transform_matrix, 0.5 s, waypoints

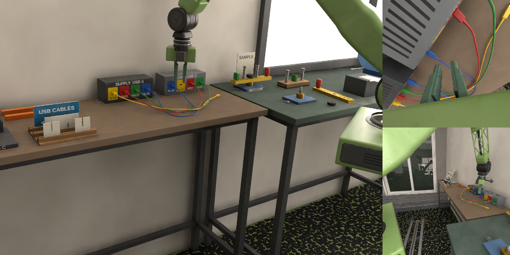R 836 -36 63, 0 0 -100, -90 -44 0, 21. Base. Camera 24 1379 490, 44 -83 -35, -87 -49 5
matrix: 0.442 -0.897 0.004 0.836 -0.897 -0.442 0.004 -0.036 -0.002 -0.005 -1.000 0.063; gripper: 0.021
base: 0.000 0.000 0.000

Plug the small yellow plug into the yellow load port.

matrix: -0.145 -0.989 -0.002 0.724 -0.989 0.145 -0.001 -0.190 0.001 0.002 -1.000 0.046
